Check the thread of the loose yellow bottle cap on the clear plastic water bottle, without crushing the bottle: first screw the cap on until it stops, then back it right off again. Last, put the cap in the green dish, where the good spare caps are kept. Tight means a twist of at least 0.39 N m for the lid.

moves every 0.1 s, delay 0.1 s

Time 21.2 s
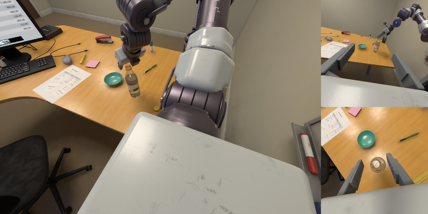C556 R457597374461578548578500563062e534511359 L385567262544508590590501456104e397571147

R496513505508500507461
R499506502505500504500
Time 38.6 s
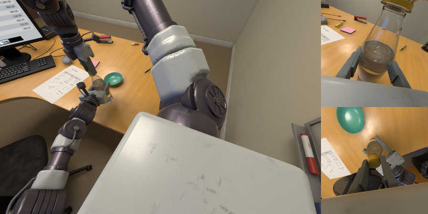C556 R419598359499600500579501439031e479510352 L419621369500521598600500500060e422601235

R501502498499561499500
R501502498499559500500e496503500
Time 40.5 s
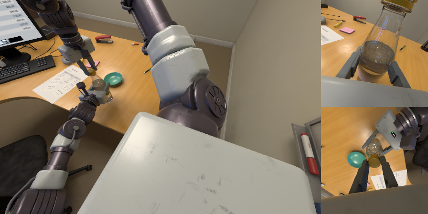C556 R419598359500600500449500414031e478510352 L419621369501521598600500499060e422601235

R501501499500521499500
hold
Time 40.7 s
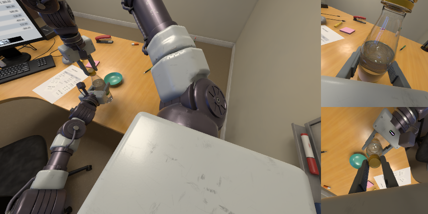C556 R419598359500600500438500422031e479510352 L419621369501521598600500499060e422601235

R501501500501505500500
hold
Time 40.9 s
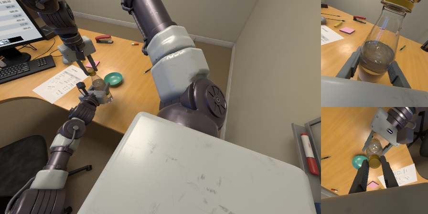C556 R419598359500600500432500427031e478511352 L419621369501521598600500499060e422601235

hold
hold
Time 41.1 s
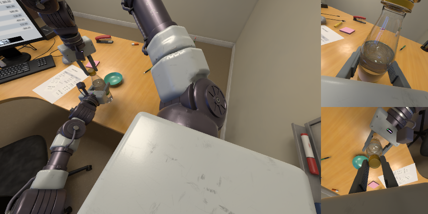C556 R419598359500600500431500427031e479511352 L419621369501521598600500499060e422601235

R501501500500502500490
hold
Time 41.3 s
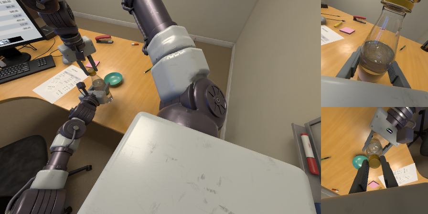C556 R419598359500600500431500428031e479511352 L419621369501521598600500499060e422601235

R501500500500499500500
R501499499500493500500
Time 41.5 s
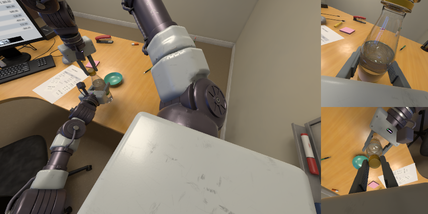C556 R419598359500600500431500427030e479511352 L419621369501521598600500499060e422601236

R501499499500484500500
R502499498500475500500
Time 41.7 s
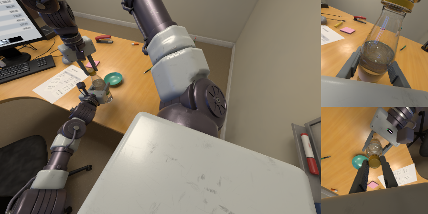C556 R419598359500600500433500426030e479511352 L419621369500521598600500500060e422601235

R502499498501465499500
R502499498501458499500
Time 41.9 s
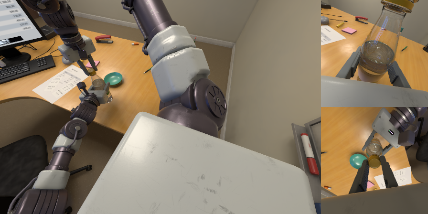C556 R419598359499600500444499417030e479510352 L419621369498521598600500502060e423602235

R502498498500451499500
R502498499500447500500
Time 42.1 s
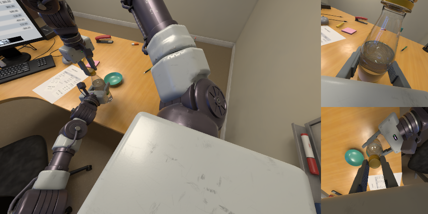C556 R419598359500600500468500405030e479509351 L419621369499521598600500501060e423602235

R502498499500444500500
R502498499501442499500e496496495
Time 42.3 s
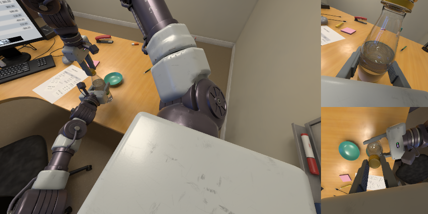C556 R420598359499600500502500400030e479507350 L419621369499521598600500501060e423602235

R502498499501442499500
R501498499500442499500e496501498
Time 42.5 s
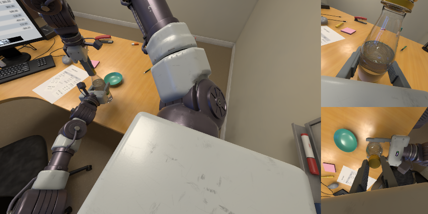C556 R420598359500600500547500412030e479505349 L419621369499520598600500501060e422602235

R502498500500442500500e496502499
R501498499501442500500e496503500
